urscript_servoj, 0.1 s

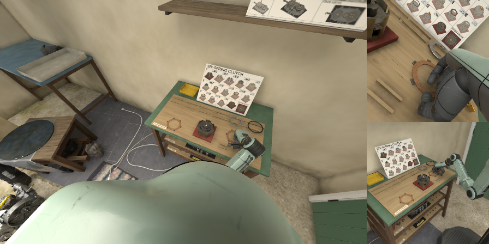R joints 25 5 112 21 -84 -31, 545 -135 19, 7 1 -100, 98 16 7, 10, tips 22 36 128, 24 77 131, 8 52 89, -13 48 79. Torso joints 611. Base. Camera 58 20 767, 53 25 -81, 43 -90 0
servoj([0.4439, 0.0890, 1.9575, 0.3719, -1.4577, -0.5386])
rq_move(233)
set_thumb([0.022, 0.036, 0.128])
set_index([0.024, 0.077, 0.131])
set_middle([0.008, 0.052, 0.089])
set_ring([-0.013, 0.048, 0.079])
set_torso([0.611])
set_base([0.000, 0.000, 0.0000])

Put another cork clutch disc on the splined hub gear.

servoj([0.4442, 0.0827, 1.9402, 0.3732, -1.4347, -0.5476])
rq_move(232)
set_thumb([0.022, 0.035, 0.128])
set_index([0.024, 0.077, 0.130])
set_base([0.000, 0.000, 0.0001])
